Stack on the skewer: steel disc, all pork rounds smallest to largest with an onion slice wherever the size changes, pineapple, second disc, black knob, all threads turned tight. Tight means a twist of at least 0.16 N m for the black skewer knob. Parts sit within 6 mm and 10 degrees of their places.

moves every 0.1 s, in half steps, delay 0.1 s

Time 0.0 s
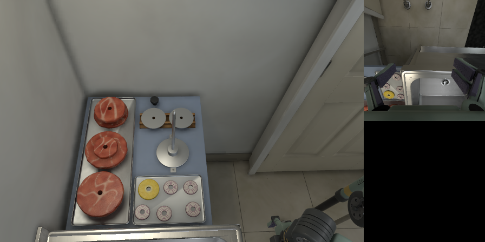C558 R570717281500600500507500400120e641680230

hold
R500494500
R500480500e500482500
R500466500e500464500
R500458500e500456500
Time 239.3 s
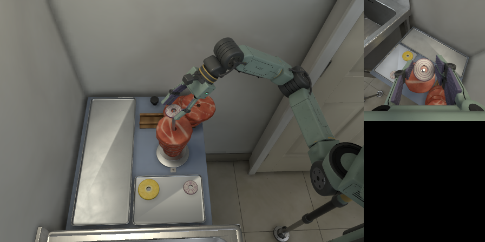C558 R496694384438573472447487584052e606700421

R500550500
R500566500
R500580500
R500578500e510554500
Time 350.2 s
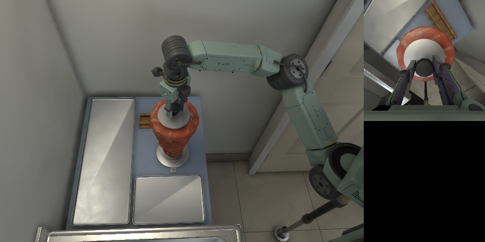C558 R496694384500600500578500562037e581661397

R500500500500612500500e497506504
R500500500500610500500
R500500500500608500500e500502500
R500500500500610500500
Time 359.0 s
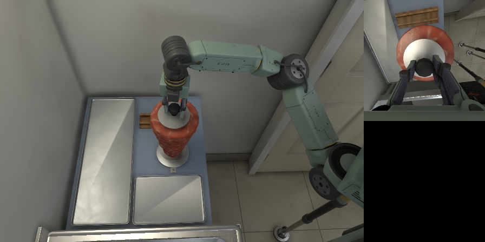C558 R496694384500600500599500490037e581661397

hold
R500500500500502500500
R500500500500522500500e495512505
R500500500500540500500
R500500500500530500500
R500500500500514500500e498504502
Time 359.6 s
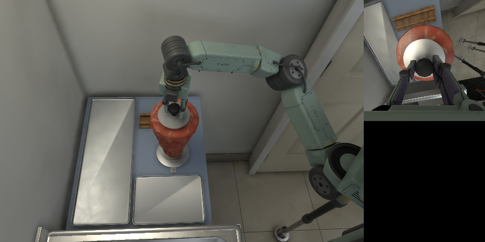C558 R496694384500600500596500473037e581662397

hold
hold
R500500500500502500532
hold
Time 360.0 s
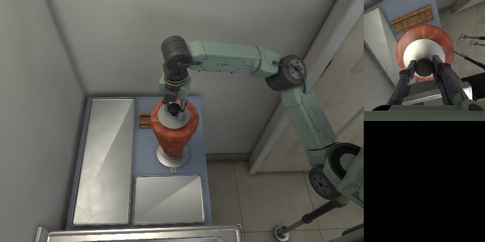C558 R496694384500600500596500471037e580662398

hold
hold
hold
hold
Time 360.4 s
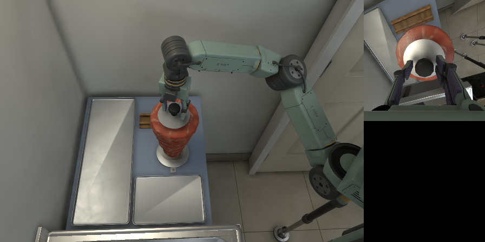C558 R496694384500600500595500470062e581662398

hold
hold
hold
R500494500501500504500
R502488498504500509500
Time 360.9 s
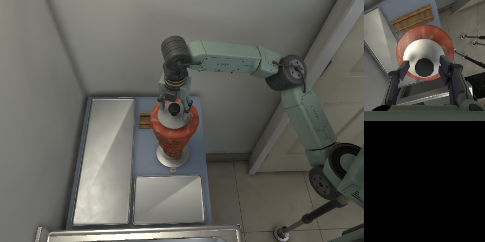C558 R496694384500600500595500470070e581662398

R507476497507498516500e528496514
R511466494510498522500e534504523
R522458490513500527500e545510531
R536454485514502531500e557506532
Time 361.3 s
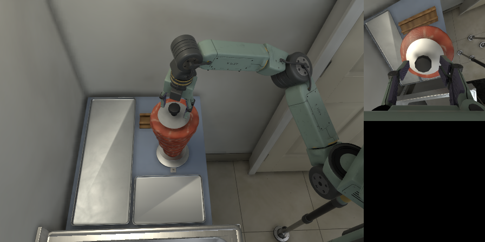C558 R498689383489599505595513471070e586662400

R547460479514500531500e574496527
R556468475515500529500e570506528
R563474472514500531500e561524533
R565480470513500529500e564520527
